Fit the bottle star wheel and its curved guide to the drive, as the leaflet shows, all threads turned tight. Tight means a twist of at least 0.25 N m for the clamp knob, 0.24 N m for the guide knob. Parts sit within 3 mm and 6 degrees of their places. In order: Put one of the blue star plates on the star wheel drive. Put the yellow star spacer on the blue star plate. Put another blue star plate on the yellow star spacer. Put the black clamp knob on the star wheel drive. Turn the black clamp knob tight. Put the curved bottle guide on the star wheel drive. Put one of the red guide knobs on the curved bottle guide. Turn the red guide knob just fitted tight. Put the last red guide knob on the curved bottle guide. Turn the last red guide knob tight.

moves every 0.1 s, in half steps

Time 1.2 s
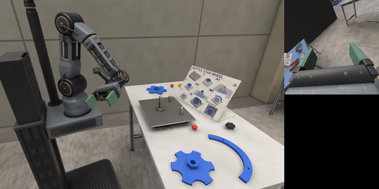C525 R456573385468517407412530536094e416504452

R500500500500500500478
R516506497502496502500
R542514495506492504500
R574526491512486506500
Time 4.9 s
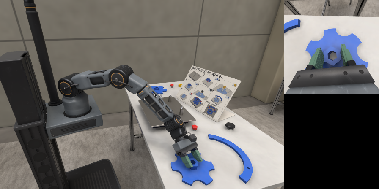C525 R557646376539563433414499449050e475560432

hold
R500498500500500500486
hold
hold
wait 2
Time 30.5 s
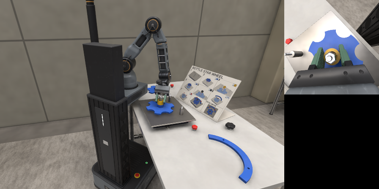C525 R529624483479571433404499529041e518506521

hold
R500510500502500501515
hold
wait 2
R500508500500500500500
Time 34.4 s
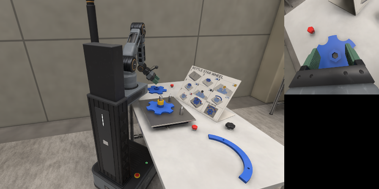C525 R537629597574565485478502402072e492517584

R498542499
R501518498
R500504500499500502500
hold
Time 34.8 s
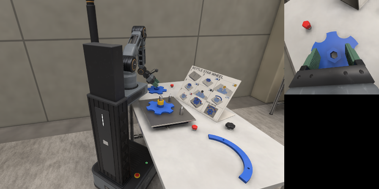C525 R537637597574566485480500402072e494521587

hold
hold
R504508497
R505516496500500500487
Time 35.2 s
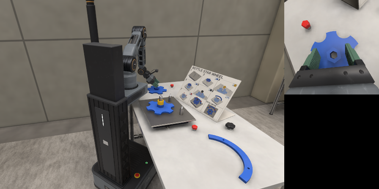C525 R537638596573566485480499402072e494522587

R504524497
R501530498499500502478
R501528498
R500522500
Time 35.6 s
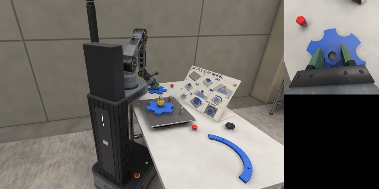C525 R538644596573567484480499402050e496526590

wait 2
R500500500
R501500498500500500486
hold
R500500500
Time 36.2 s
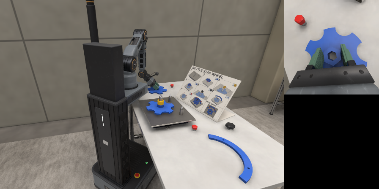C525 R538645596573567484480499402050e496528591

hold
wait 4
R500500500500500500490
hold
hold
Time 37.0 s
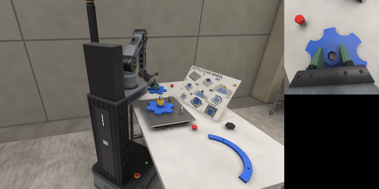C525 R538645596573567484480499402044e496528591

R500478500
R501452498
R505422487503506495500
R511402472506516490500
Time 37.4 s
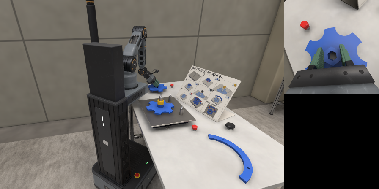C525 R538638596573567484480499402044e494520586

R519398449507528488500
R526404425504536489500
R529414406500544491500
R526424396498550492500
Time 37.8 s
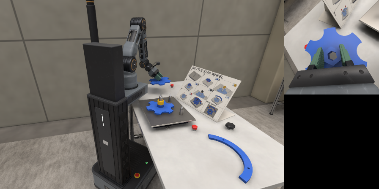C525 R542617583573562471460505409044e493505569

R519434387497556494500
R514440380495560497500
R509446377497566501500
R503452376498570503500
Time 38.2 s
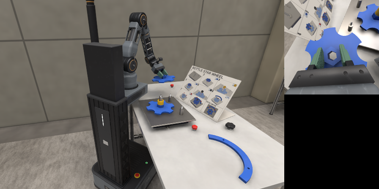C525 R546602556553559439422505437044e493499554

R496458376502572505500
R490462378503574506500
R485466379506576506500
R479470381506576506500
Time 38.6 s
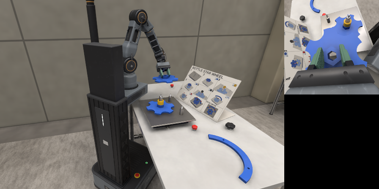C525 R543594530512563423401502486044e493495542

R475474381507570504500
R472478379505558503500
R467484379502536501500
R466494380
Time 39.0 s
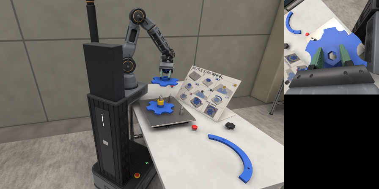C525 R537590504479566428404499528044e491494532

R463516386
R463536399
R475552438
R490556474
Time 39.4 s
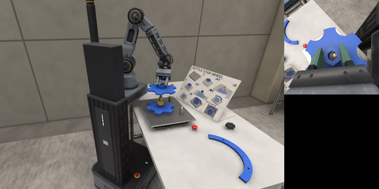C525 R529597484478566428404499529044e492494527

R498538495
R500516500
R500504500
hold
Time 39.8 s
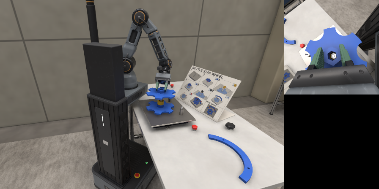C525 R529602483478566428404499528044e498496526

hold
hold
hold
R500510500
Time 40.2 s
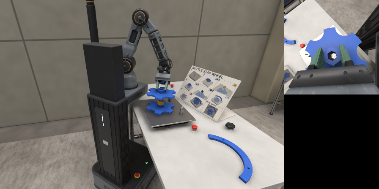C525 R529602483478566428404499528044e498496526

R500522500503502499500
R500528500
R500530500
R499532502
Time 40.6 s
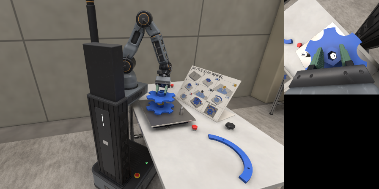C525 R529609483478567429404499529044e504498525

R499532502
R500530500
R500524500
R500514500
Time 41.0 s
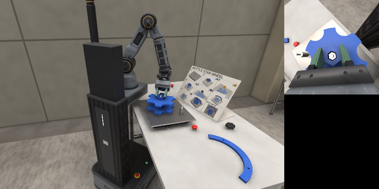C525 R529615483478567429404499529044e510502524

R500506500
hold
hold
R500504500502500501514
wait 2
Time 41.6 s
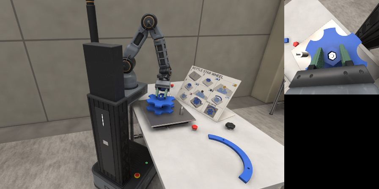C525 R529615483477566428404499529044e511502524

hold
R500504500
hold
hold
hold
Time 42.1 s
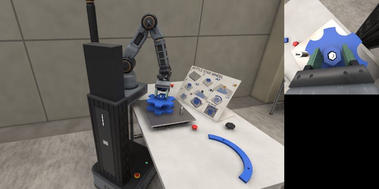C525 R529615483478567429404499529058e512502524

R500486500
R499472502500500500500
R497456501
R498442499
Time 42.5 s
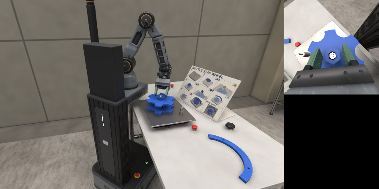C525 R529610484478567429404499529058e506499525

R500426500
R500418500
R500428500
R500446500
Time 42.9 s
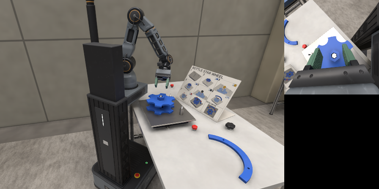C525 R529594484478567429404499529058e489493527

R500470500
hold
hold
hold
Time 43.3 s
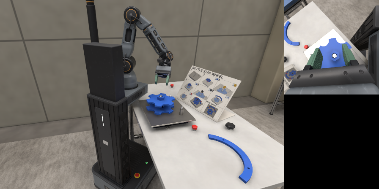C525 R529590484478567429404499529058e485493528

B499500497
B494500489
B487500477
B481500467
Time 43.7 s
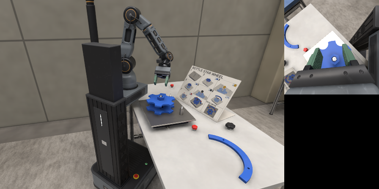C525 R526590479474567430406499534058e484493524

B475501461
R498500499 B470501452
B465501445
R499500497 B462501439
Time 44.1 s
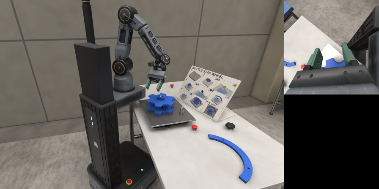C525 R511590459463567435413499549058e477493511

B460501433
B458502428
B458502427
B460501429
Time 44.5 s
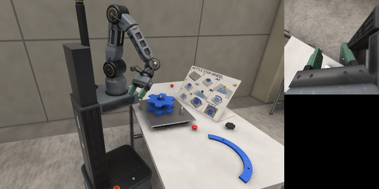C525 R485590436450567445425499567058e464493495

B463501433
B466501437
B469501443
B474500454
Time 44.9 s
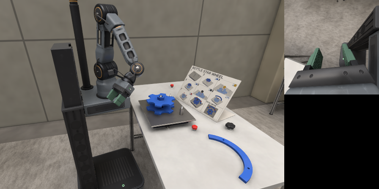C525 R460590422440567456439499580058e451493483

B481500464
B488500475
B494499486
R502500502 B498499493
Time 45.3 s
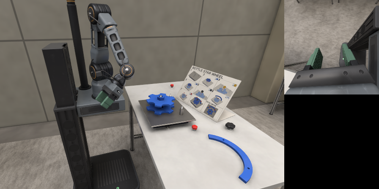C525 R449590418437567460446499584058e445493480

B500499492
B501499485
B500499478
B500499473
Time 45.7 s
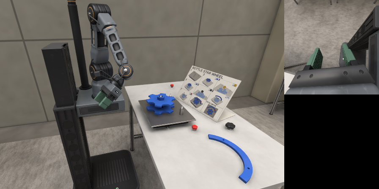C525 R447590417436567462448499586058e444493479

B500499469
B500499464
B500499458
B500499453
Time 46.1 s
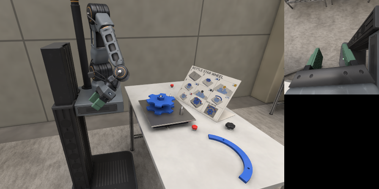C525 R441590415433567468456499590058e444493476

B500499449
B500499444
R497500499 B500499440
B500499435
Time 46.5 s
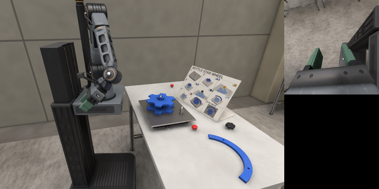C525 R430590413428567479471499596058e442493473

B500499432
B500499427
B500499424
B500499421
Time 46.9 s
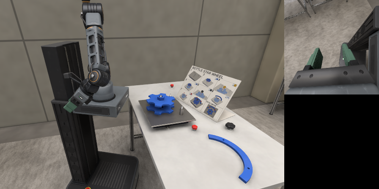C525 R413591413426567496494499600058e439493469

B500499419
B500499417
B499499415
B499499414
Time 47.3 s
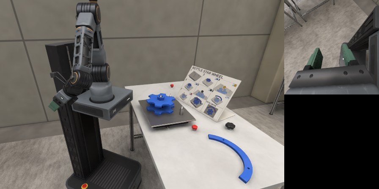C525 R396591417427567515518499598058e435493465

B500499412
B500499412
B499499412
B499499412
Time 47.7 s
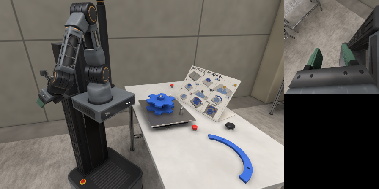C525 R379591426433567533543499590058e430493463

B499499412
B499499414
B499499416
B499499417
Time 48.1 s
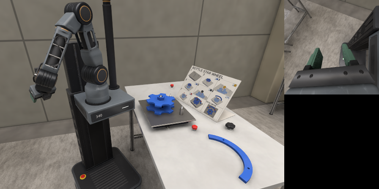C525 R366591439444567549565499576058e424493461

B499499420
B499499423
B500499426
B500499429
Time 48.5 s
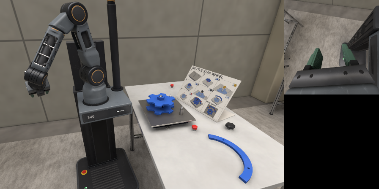C525 R357591453456567560580499559058e419493462

B499499434
B498499439
B499499442
B499499445
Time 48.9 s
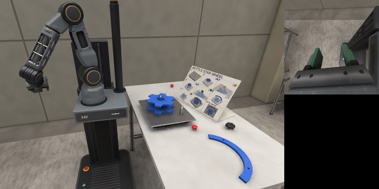C525 R352591466468567568590499543058e414493463

B499499451
B499499457
B500499462
R501500497 B500499468
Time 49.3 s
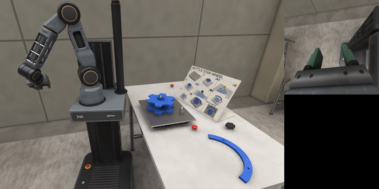C525 R351591476478567571595499531058e412493464

B499499474
B499499480
B499499484
B500499490
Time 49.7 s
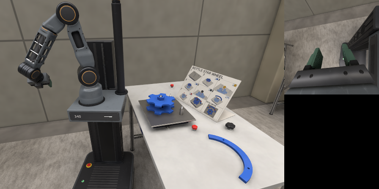C525 R350591480482567572597499525058e410493465

hold
hold
B500500500
B501500502
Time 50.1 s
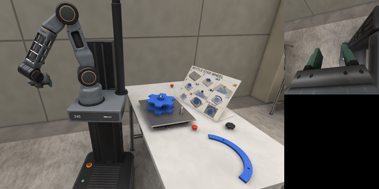C525 R350591481483567573597499524058e410493465

B504500507
B507500517
B511500527
B515501537
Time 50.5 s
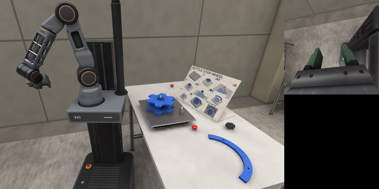C525 R350591476481567572596499527058e411493462

B518501544
R501500497 B521501553
B525502559
B528502568
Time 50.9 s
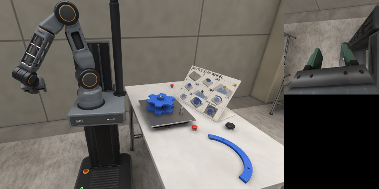C525 R352591458472567569592499539058e414493452

B530503574
B532503579
B535504582
B537504584
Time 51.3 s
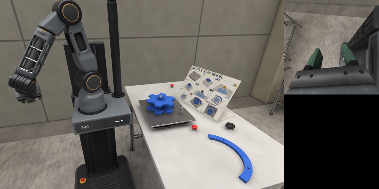C525 R360591430458567561582499557058e422493437

R502500498 B538504586
B538504586
B539505587
B540505587
